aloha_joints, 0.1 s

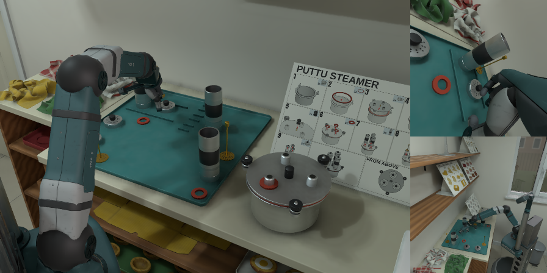R joints -52 27 89 24 -24, 457 509 72, 26 -7 -96, 32 95 2, 29, tips 16 17 107, 15 79 112, 6 44 74. Torso joints 474. Base. Camera 60 -690 781, 35 75 -56, 90 -43 -2
[-0.908, 0.466, 1.552, 0.416, -0.422, 0.31, 0.016, 0.017, 0.107, 0.015, 0.079, 0.112, 0.006, 0.044, 0.074, 0.474, 0.000, 0.000, 0.000]

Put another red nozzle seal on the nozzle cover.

[-0.975, 0.487, 1.602, 0.320, -0.492, 0.30, 0.016, 0.015, 0.107, 0.016, 0.078, 0.107, 0.006, 0.044, 0.075, 0.474, 0.000, 0.000, 0.000]
